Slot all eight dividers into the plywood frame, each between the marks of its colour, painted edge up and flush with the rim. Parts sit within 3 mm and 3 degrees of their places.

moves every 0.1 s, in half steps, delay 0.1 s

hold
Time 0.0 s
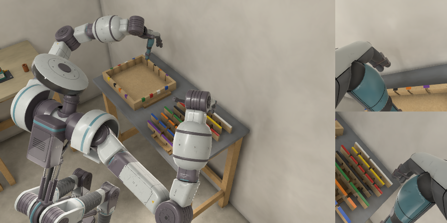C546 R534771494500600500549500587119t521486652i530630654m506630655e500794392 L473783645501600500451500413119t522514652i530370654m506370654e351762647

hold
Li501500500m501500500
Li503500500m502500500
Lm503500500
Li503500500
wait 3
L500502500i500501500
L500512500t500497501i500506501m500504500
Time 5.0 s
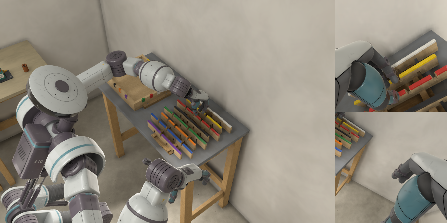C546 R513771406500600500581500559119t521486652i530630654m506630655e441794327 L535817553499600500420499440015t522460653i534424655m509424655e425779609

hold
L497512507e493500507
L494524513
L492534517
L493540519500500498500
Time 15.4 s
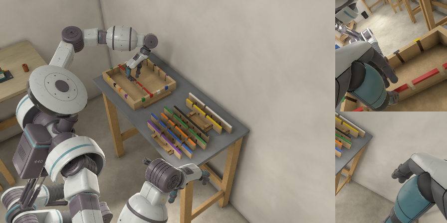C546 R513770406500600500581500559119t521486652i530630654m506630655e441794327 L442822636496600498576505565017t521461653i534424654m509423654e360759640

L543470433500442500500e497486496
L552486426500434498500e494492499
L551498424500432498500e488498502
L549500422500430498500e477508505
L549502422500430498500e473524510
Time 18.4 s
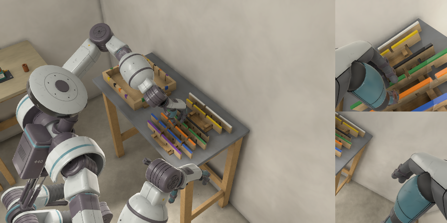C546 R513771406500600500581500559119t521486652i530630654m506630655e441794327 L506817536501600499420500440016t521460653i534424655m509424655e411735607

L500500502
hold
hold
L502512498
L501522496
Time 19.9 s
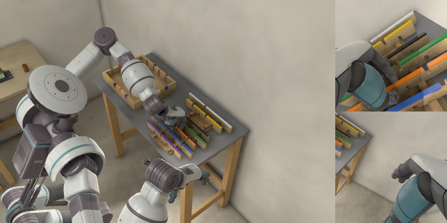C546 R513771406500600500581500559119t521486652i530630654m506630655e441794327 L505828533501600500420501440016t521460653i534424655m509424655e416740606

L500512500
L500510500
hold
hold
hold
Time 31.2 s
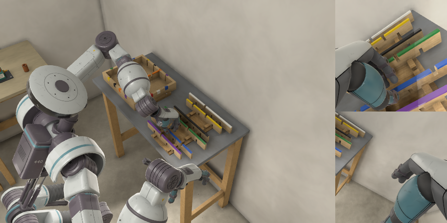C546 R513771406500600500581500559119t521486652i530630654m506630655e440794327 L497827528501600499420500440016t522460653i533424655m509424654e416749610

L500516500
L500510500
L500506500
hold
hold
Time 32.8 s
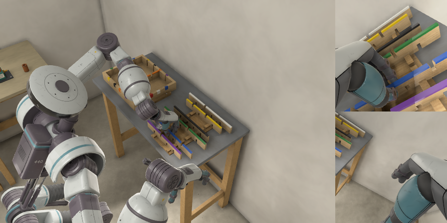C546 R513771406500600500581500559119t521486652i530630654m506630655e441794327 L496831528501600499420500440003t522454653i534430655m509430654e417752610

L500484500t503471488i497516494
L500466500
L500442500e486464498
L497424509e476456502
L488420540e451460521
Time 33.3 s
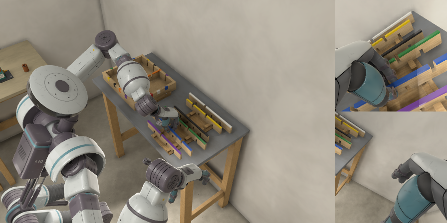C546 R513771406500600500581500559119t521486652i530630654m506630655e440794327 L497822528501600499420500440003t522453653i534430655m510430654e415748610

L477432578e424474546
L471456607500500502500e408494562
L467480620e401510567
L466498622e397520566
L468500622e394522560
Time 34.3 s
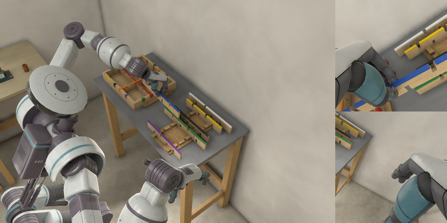C546 R513771406500600501581500559119t521486652i530630654m506630655e440794327 L481810586500600500420500440003t522453653i534430655m510430654e368750636

L468498622502500500500e408528522
L468500622e417524514
L468500622e421526512
L466500622502500502500e427526509
L466500622e434526506
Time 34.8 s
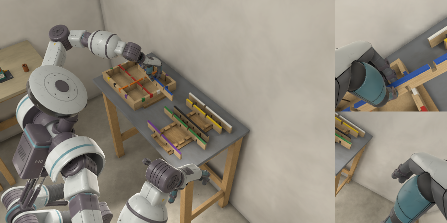C546 R513771406500600501581500559119t521486652i530630654m506630655e440794327 L473809619500600501420500440003t522453653i534430655m510430654e344757642

L468502622e442522503
L467502620e450520501
L471504603e460516500
L478512582e472516500
L486522555e482516501
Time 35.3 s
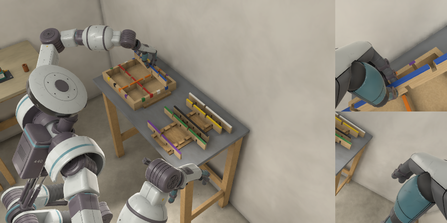C546 R512771406500600500581500559119t521486652i530630654m506630655e440794327 L464811649499600501420500440003t522453653i534430655m510430654e329763643

L492520529
L496516513
hold
Lt504471488i497517493
hold
L500500500t503470487i497515494m498514493
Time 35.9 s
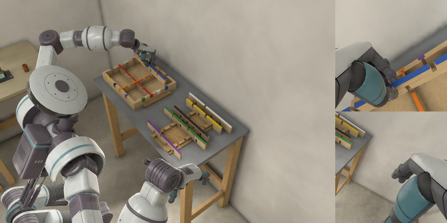C546 R513771406500600500581500559119t521486652i530630654m506630655e440794327 L463814655499600502420500440003t522453653i534430655m510430654e326766643

L496502501501498496500
L492506501501496492500
L494510501499496494500
L498512500
L502514500
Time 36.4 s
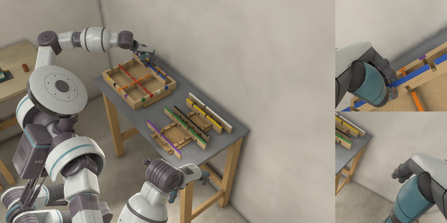C546 R512771406500600500581500559119t521486652i530630654m506630655e441794327 L462816655503600502421503438003t522453653i534430655m509430654e324767643

L502514498
hold
L499504496
L500506498498500498500
L500512500
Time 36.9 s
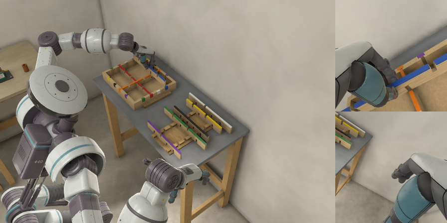C546 R513771406500600500581500559119t521486652i530630654m506630655e440794327 L462818655503600502421503438003t522453653i534430655m509430654e324768643

L500516502498500498500
L500520500
L502524498
L502526498
L502528498
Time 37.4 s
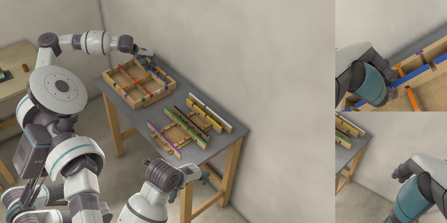C546 R512771406500600500581500559119t521486652i530630654m506630655e440794327 L462823655504600500422503438003t521453653i534430655m509430654e323770643

L502528498
L500526498
L500522500
L500516500498500500500
L500508500
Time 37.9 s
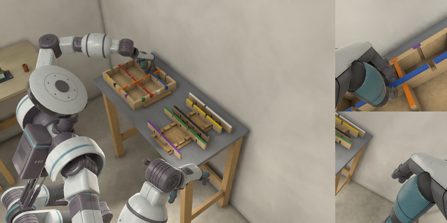C546 R513771406500600500581500559119t521486652i530630654m506630655e440794327 L462829655504600500421503438003t521453653i534430655m509430654e323773643

hold
hold
Lt502485495i499508497m499507497
L500498500t499500500i500501500m500501500
Lt500501500i500499500m500499500
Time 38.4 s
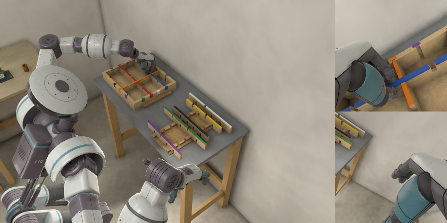C546 R513771406500600500581500559119t521486652i530630654m506630655e440794327 L462830655504600499421503438003t521453653i534430655m509429654e323773643

hold
L500496500t500500499i500499499m500499499
L500492500i500499500
L500480500t500504500i499495500m500495500
L502466498t500505500m500495500
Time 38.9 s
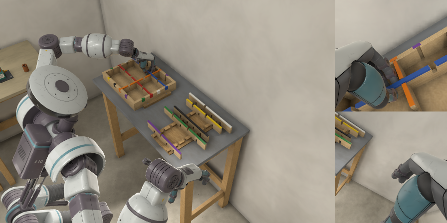C546 R513771406500600500581500559119t521486652i530630654m506630655e440794327 L462829655504600499421503438008t521456653i534427655m509427654e323773643

L508448489m500497500
L521440475500502500500t500502500i500499500e522470499
L547450449
L569466423
L582486409500500502500e591472501
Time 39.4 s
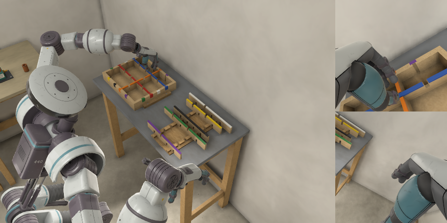C546 R512770406500600500581500559119t521486652i530630654m506630655e441794327 L469816647504600499421503439017t521461653i533423655m509423654e328768643

L583496407e598470496
L583500405e602480493
L583502405500502502500e603482489
L583500407e605478482
L581504407e604486479
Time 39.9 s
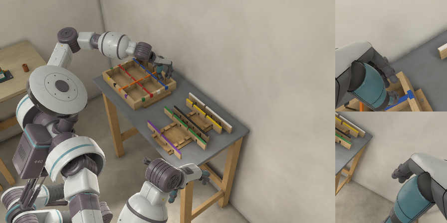C546 R512770406500600500581500559119t521486652i530630654m506630655e441794327 L491815622503600499421502439017t521461653i533423655m509423654e354761642

L583502405e607486472
L583500407e606484466
L583500407500502500500e607486460
L581502407e605494456
L583500405e602492451
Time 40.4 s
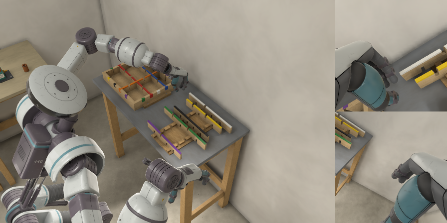C546 R513771406500600500581500559119t521486652i530630654m506630655e440794327 L513816597502600499420501440017t521461653i533423655m509423654e383757633

L583502405e601494445
L583500407e598494439
L580502409502502500500e594498436
L569500419e580498440
L557500433500500500500e565498446
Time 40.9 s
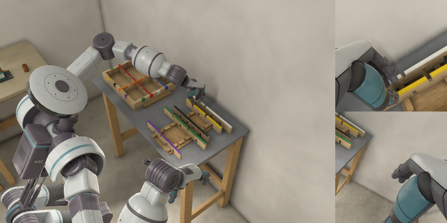C546 R513771406500600500581500559119t521486652i530630654m506630655e441794327 L534816572501600499420501441017t521461653i533423655m509423654e410756618

L542500453
L528500470
L514498486
L503500495
hold
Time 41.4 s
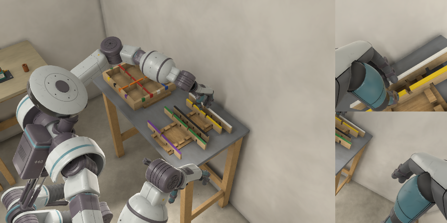C546 R513771406500600500581500559119t521486652i530630654m506630655e441794327 L542816562501600499420500440017t521461653i533423655m509423654e421756608

hold
L500512502
L502526502
L503536504
L503540506e503518504
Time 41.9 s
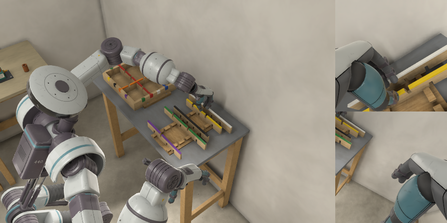C546 R513771406500600500581500559119t521486652i530630654m506630655e441794327 L542819562501600499420500440017t521461653i533423655m509423654e421758608

L501538504e499514504
L498532500e502512502
L498522498
L497512496
L493504495
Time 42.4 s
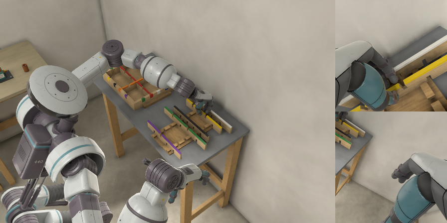C546 R513771406500600500581500559119t521486652i530630654m506630655e441794327 L542827563501600499420500440017t521461653i533423655m509423654e422762609

L489504494
L491506495
L498512498
L500514500
L502512500
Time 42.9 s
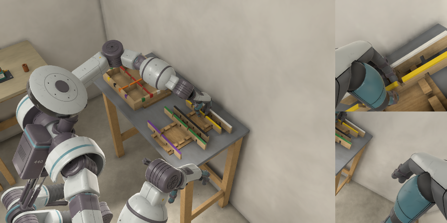C546 R512771406500600500581500559119t521486652i530630654m506630655e441794327 L541830562501600499420501440017t521461653i533423655m509423654e421762609

hold
L500500500
hold
hold
L507500505t500499500i501503499m500501500
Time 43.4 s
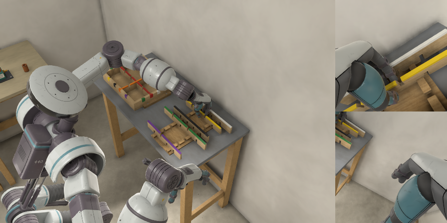C546 R513771406500600500581500559119t521486652i530630654m506630655e441794327 L541831562501600499420501440017t521461653i533423655m509423654e422763609

L511500508t500496500i501506499m500504500
L509500507i500505500m500504500
Lt500496500i500504500m500504500
L500500500t500496500i500504500m500504500
Li500503500m500504500
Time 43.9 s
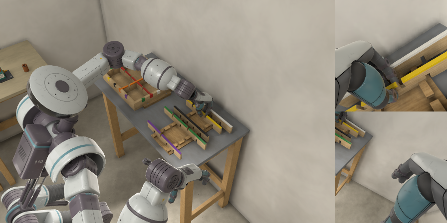C546 R513771406500600500581500559119t521486652i530630654m506630655e441794327 L543831563501600499420500440008t521457653i534429655m509428654e422764609

Lt500501500i499500500m500505500
Lt501494498i499503499m500502499
Lt502482494i498509497m499506496
L500498500t504471489i498514495m499511494
L500484500t504470488i497515494m499513493e498486498
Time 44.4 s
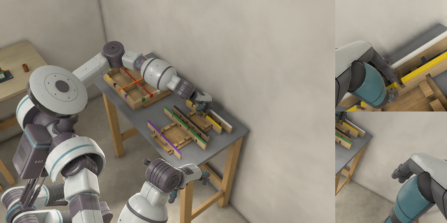C546 R513771406500600500581500559119t521486652i530630654m506630655e441794327 L543831563501600499420501440004t521455653i534430655m509430654e422764609

L500464500i497516494e494476499
L498438500t503471488m498514493e493468497
L491424507500498500500m498514493e490464499
L464422532500486500500e468454515
L434432558500474502500e448458532
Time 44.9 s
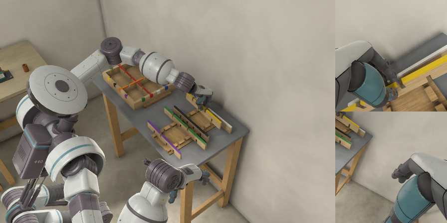C546 R513771406500600500581500559119t521486652i530630654m506630655e440794327 L541817564501600499421501439003t521454653i534431655m508430654e421758609

L413456580500466502500e434468544
L404484587500462502500e426478549
L400498590500460502500e426484547
L400502590500460502500e428494545
L400502590501458504500e426498543
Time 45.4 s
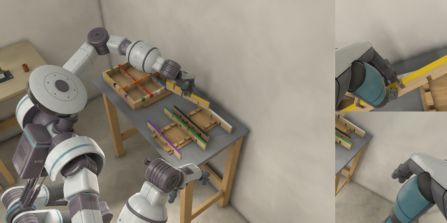C546 R513771406500600501581500559119t521486652i530630654m506630655e440794327 L517809586502600500445501417003t521454653i534431655m509430654e403750620

L400500590501458504500e425496539
L398500590501460504500e424494535
L398502590501460504500e422498534
L398502590501460504500e422504532
L400502590501458504500e424508530
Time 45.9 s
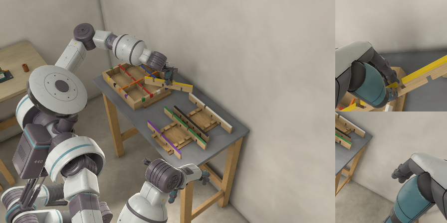C546 R512771406500600501581500559119t521486652i530630654m506630655e440794327 L491809609501600500478500402003t521454653i534431655m509430654e382749631

L400502590501458504500e423506526
L400502590501460504500e423510524
L398502590501460504500e420514522
L398500592500460502500e422514518
L398502592498458502500e421510514
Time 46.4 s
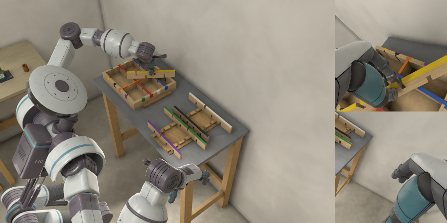C546 R513771406500600501581500559119t521486652i530630654m506630655e440794327 L465810633500600499515499401003t521454653i534431655m509430654e361752638

L398502590499458504500e425512511
L400500590501460504500e428516509
L402504587500460502500e432522508
L414510577500466502500e440518505
L430516561500472502500
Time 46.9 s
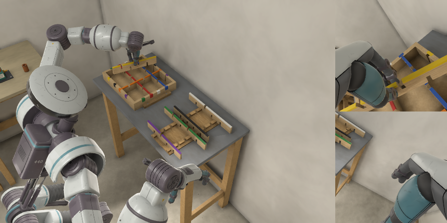C546 R513770406500600501581500559119t521486652i530630654m506630655e440794327 L439810657500600498550498413003t521454653i534431655m509430654e340756642

L455524539500482502500
L477526524502490502500
L491518509
L496508503500498502500
hold
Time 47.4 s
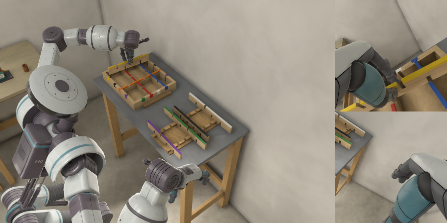C546 R513771406500600500581500559119t521486652i530630654m506630655e440794327 L430815665499600498559499420003t521454653i534431655m509430654e333760642

hold
L500500498502500500500
L497500494506496501500
L495504491510492501500
L497508492508492501500
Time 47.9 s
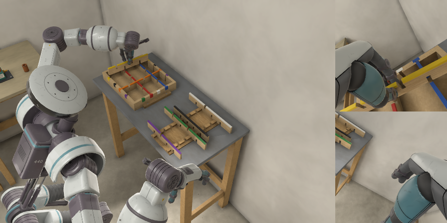C546 R513771406500600500581500559119t521486652i530630654m506630655e440794327 L430815664499600501561501421003t521454653i534431655m509430654e333760642

L499512496
L500512500500500500500
L500514500
L502508502
L504504501
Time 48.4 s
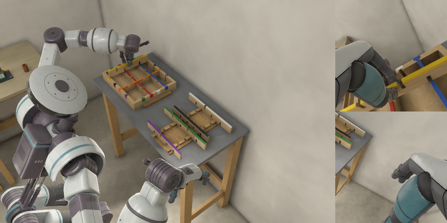C546 R513771406500600500581500559119t521486652i530630654m506630655e440794327 L429819663499600503563503422003t521454653i534431655m509430654e334761643

L502506500502500498500
L500512498
L498516498502500498500
L498518500502500498500t504471488i496516493
L498522500
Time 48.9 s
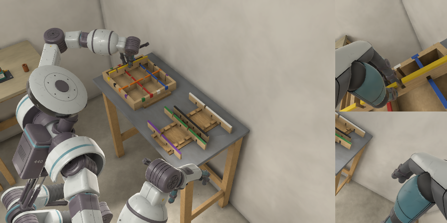C546 R513771406500600500581500559119t521486652i530630654m506630655e440794327 L430821663500600504563503423003t521454653i534431655m509430654e334763643

L500526500
L502528500
L502528500
L500522500
L500516500
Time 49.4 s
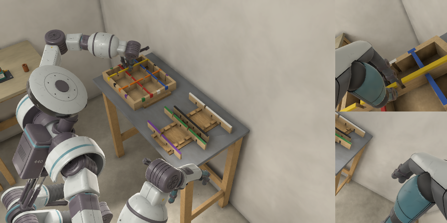C546 R513771406500600500581500559119t521486652i530630654m506630655e440794327 L430828664500600505563503423003t521454653i533431655m509430654e334766643

L500512500
hold
L500502500
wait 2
L500500500t502485495i499508497m500507497
Lt500499500i500501500m500501500
L500498500t500501500i500499500m500499500
hold
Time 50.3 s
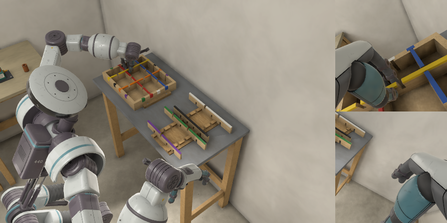C546 R513771406500600500581500559119t521486652i530630654m506630655e440794327 L430830663500600505563503423004t521455653i534431655m509430654e334767644

L500498500t500500499i499499499m500499499
L500494500t500500499
L500480500t500504500i500496500m500496500
L502466498t500504500i500495500
L506448489500504500500i500496500
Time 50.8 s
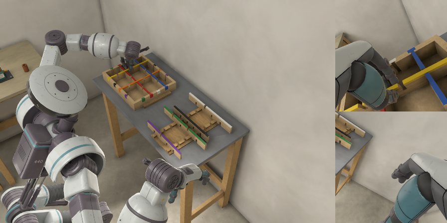C546 R513771406500600500581500559119t521486652i530630654m506630655e440794327 L430827664501600505563503423011t520458653i533427654m509427654e334767644

L518438473500510500500t501501500e505470495
L540446444500520500500e523466495
L560464416498532500500i501499500e542474496
L574482400498538500500m500499500e552478496
L574494398498538500500e560482495
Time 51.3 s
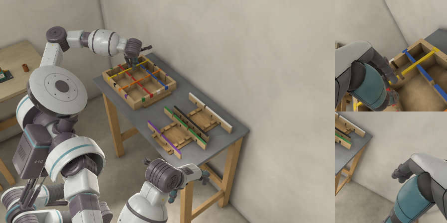C546 R513770406500600500581500559119t521486652i530630654m506630655e441794327 L440815649502600504548503412016t521460653i533424654m509425654e338760642

L574502396498538500500e562488495
L574502396498538500500e568488492
L574504396498540500500e569482488
L576500398498540498500e569482486
L576500398498538498500e574488483
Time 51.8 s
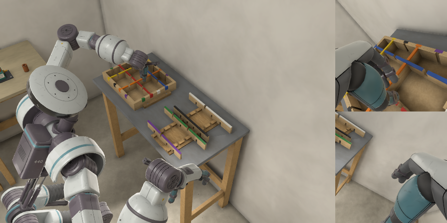C546 R513771406500600500581500559119t521486652i530630654m506630655e440794327 L459815622502600503514503401016t521461653i534424654m509424654e356755640

L574500398498538500500e576490481
L574502398498538500500e576492479
L576500396498540498500e575490475
L576500396498540498500e573490473
L574502398498540500500e576494468
